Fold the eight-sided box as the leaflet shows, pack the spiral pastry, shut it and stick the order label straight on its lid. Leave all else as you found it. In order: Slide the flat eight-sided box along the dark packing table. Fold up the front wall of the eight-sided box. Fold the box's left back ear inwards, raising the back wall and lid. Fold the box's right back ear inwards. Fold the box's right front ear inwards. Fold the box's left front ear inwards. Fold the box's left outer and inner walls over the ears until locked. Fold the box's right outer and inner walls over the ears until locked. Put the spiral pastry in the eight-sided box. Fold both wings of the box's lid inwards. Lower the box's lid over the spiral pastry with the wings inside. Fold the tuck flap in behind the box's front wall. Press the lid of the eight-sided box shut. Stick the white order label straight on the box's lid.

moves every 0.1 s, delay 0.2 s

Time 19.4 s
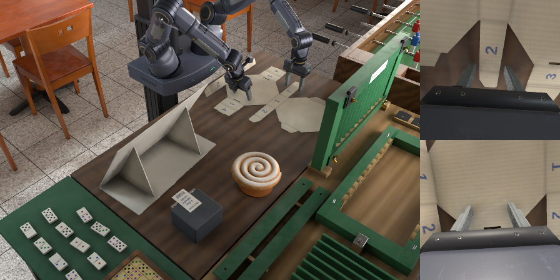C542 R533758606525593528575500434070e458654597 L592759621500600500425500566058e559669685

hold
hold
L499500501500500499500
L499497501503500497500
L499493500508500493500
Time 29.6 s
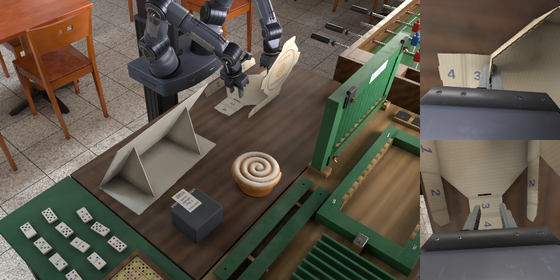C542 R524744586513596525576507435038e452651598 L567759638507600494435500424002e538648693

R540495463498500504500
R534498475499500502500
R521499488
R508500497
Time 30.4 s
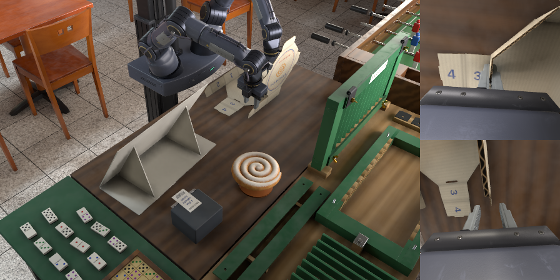C542 R538741566505597523575512435038e470665592 L567759638507600494435500424002e538648693

R501500500
hold
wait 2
R501510505
R502520509499500500482
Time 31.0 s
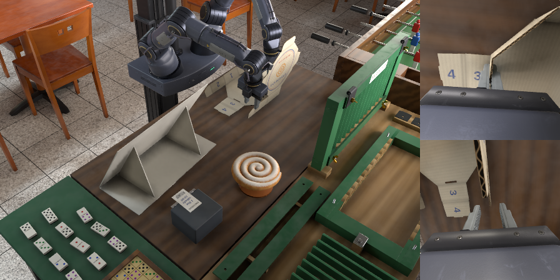C542 R538741566505597523575512435038e470665592 L567759638507600494435500424002e538648693

R502526510
R502527509500500500470
R501524506
R501518505500500500472
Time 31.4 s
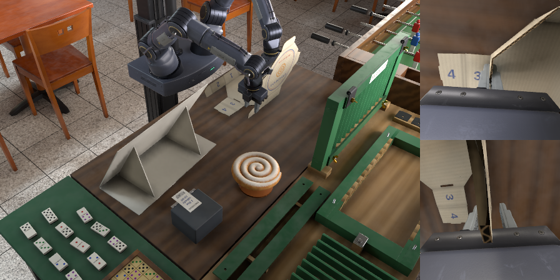C542 R539749569505597523575511435036e471666592 L567759638507600494435500424002e538648693

R500510503
hold
R500504502500500500500
R499504503500503500500
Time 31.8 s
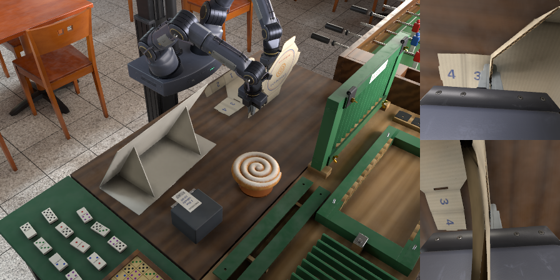C542 R540754570505597523575511434002e473668591 L567759638507600494435500424002e538648693

R492503511498517501500
R485502520497533502500
R481501531496547504500
R482500538496554504500
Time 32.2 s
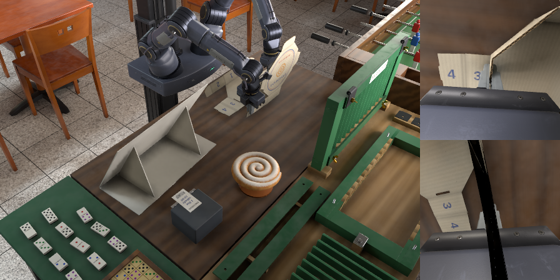C542 R538754572508598520563511423002e471666592 L567759638507600494435500424002e538648693

R487500545495556505500
R493501547496556505500
R502501548496554505500
R509502549496552505500e525488556
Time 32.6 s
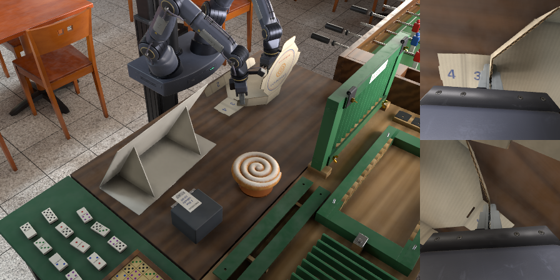C542 R531752586513599505493506400002e465650606 L567759638507600494435500424002e538648693

R517503545496549505500
R522504540497547504500
R522505530497539503500
R518505520498531503500
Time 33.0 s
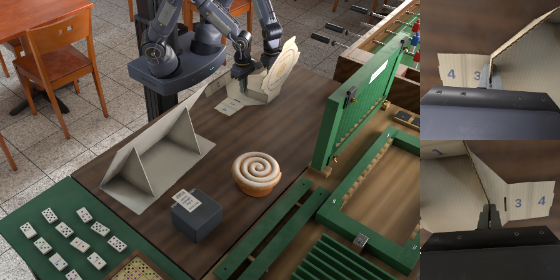C542 R535751605507599491428499431002e472644628 L567759638507600494435500424002e538648693

R509505508498528502500
R499505497499527502500
R491505486499526502500
R488505478499523502500
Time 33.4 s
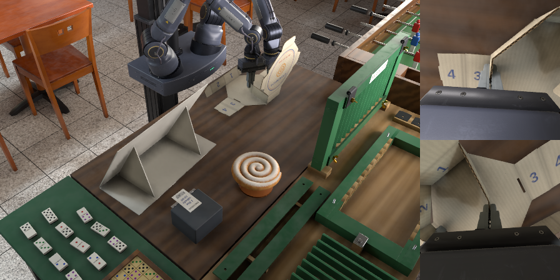C542 R541751612498599487405494469002e482648642 L567759638507600494435500424002e538648693

R489506472499520502500
R492506470499518501500
R496506473499518501500
R499506478499516501500
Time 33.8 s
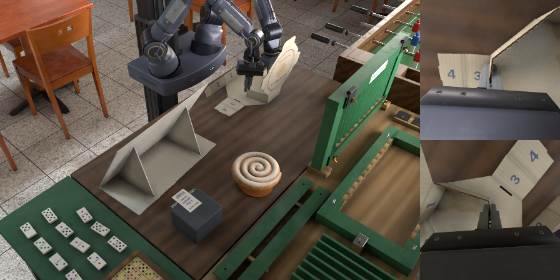C542 R536752603491599486400491501002e485650643 L567759638507600494435500424002e538648693

R499506488501501500500
R497505495502484498500
R495504499503474498500
R495504499504470498500
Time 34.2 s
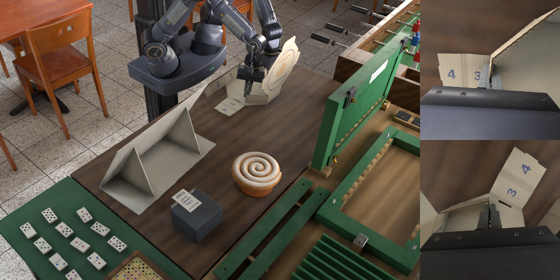C542 R536752595489598486401490511002e488652639 L567759638507600494435500424002e538648693

R495504499504469498500
R495504499504468498500
R494505498505459497500
R493505497505452497522
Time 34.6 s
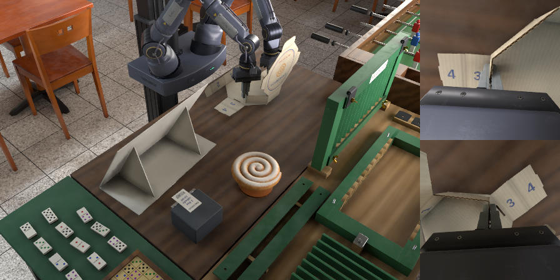C542 R534752594498599486405494469002e481648634 L567759638507600494435500424002e538648693

R495505498504465498500
R498505501502486499500
hold
hold
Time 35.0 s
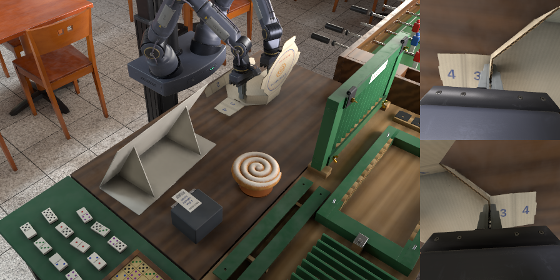C542 R532752592507599492432499426002e472646623 L567759638507600494435500424002e538648693

hold
R500498500
hold
R500496500500500500514
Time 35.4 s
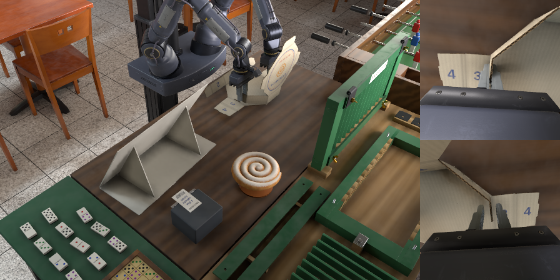C542 R532754593507600493433500426024e472646623 L567759638507600494435500424002e538648693

R499481501
R495466504500502500500
R483465510500516497500
R469475515500531494500
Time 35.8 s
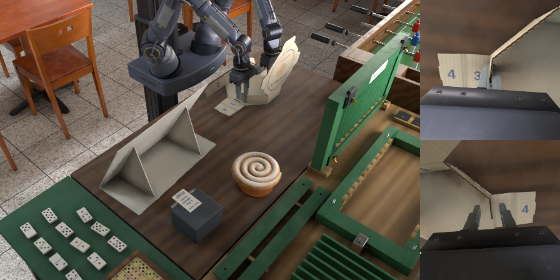C542 R532748593507599493433500426038e470645623 L567759638507600494435500424002e538648693

R462485518500541491500
R460493518501546490500
R460497518502548489500e456489521
R460499518503547488500e454492517
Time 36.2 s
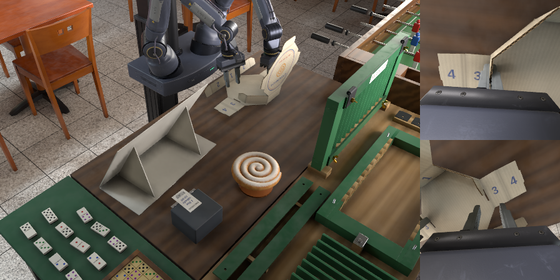C542 R519739599513598489407508463038e454637630 L567759638507600494435500424002e538648693

R462502518504544488500
R463505517505543488500
R468507515505538489500
R473507513504531490500
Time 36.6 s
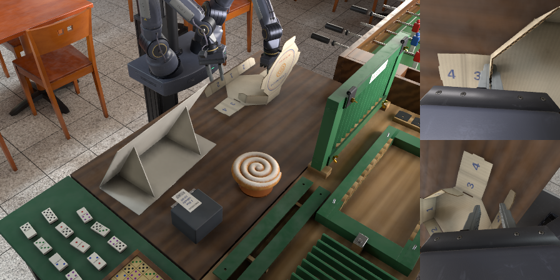C542 R503739606521596482407525528038e435634637 L567759638507600494435500424002e538648693

R481505509503521493500
R492502504501509497500
R498500501500503500500
hold
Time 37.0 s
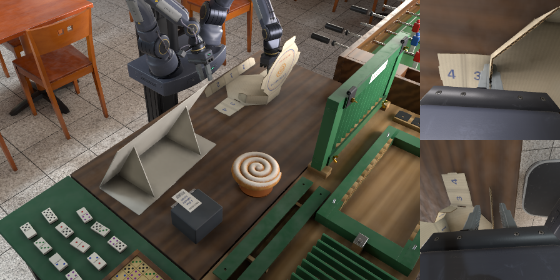C542 R493741611525594479428533561038e418636630 L567759638507600494435500424002e538648693

hold
R501506499
R503516497501502499482
R505524496
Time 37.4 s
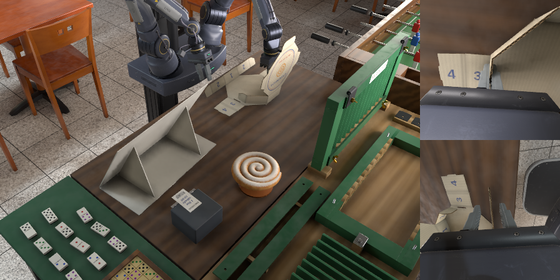C542 R493741611525594478429533562038e418637630 L567759638507600494435500424002e538648693

R507527494500501499470
R506525494500500500500
R505521496500500500475
R503513498
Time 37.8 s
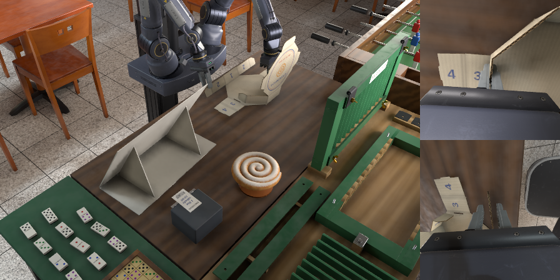C542 R495752609525594478430533563018e435633640 L567759638507600494435500424002e538648693

hold
R504505497499493502500
R509503493497481505500
R513502491495473508500
